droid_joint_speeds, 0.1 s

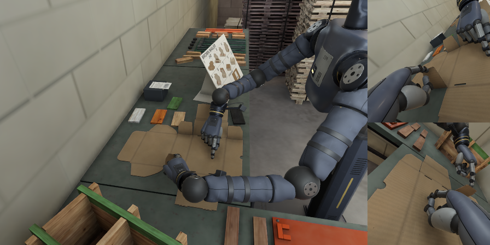R joints 44 11 -62 85 56 -59 -19, 485 108 827, 1 8 -100, 24 97 8, 0, tips 33 78 95, 28 106 122, 6 40 64, -10 38 59, -22 37 55. L joints 28 30 2 66 85 -77 -75, 602 314 860, 24 -37 -90, -48 76 -44, 0, tips 32 -78 94, 33 -120 117, 5 -40 64, -10 -38 59, -22 -38 54. Torso joints 710. Base. Camera 454 913 1528, 16 -80 -58, -99 -17 -4

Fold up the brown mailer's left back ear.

[0.00, -0.01, 0.00, 0.00, -0.01, 0.00, 0.01, 1.00, 0.000, 0.000, 0.000, 0.004, 0.012, -0.002, 0.000, 0.000, 0.000, 0.000, 0.000, 0.000, 0.000, 0.000, 0.000, -0.03, -0.07, -0.29, 0.31, -0.41, 0.15, 0.42, 1.00, 0.000, 0.000, 0.000, -0.011, 0.020, 0.008, 0.000, 0.000, 0.000, 0.000, 0.000, 0.000, 0.000, 0.000, 0.000, 0.000, 0.000, 0.000, 0.00]
